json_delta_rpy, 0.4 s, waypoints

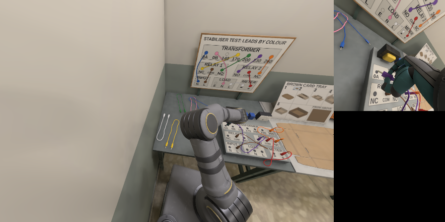R 508 -105 160, 0 -3 -100, 90 -43 1, 2, tips 15 28 90, 16 47 91, 6 38 53. Base. Camera 14 179 765, 62 17 -77, 26 -97 0

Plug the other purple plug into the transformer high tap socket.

{"arm": {"position": {"x": -0.3, "y": -107.3, "z": 71.1}, "rotation": {"roll": -17.8, "pitch": 8.5, "yaw": 5.6}, "grip": 0.00, "thumb": {"thumb_x": 1.3, "thumb_y": 10.7, "thumb_z": -5.5}, "index": {"index_x": 1.9, "index_y": -9.1, "index_z": -5.2}, "middle": {"middle_x": 0.0, "middle_y": -1.0, "middle_z": 1.2}}, "base": {"forward": 0.0, "left": -0.1, "turn_left": 0.0}}
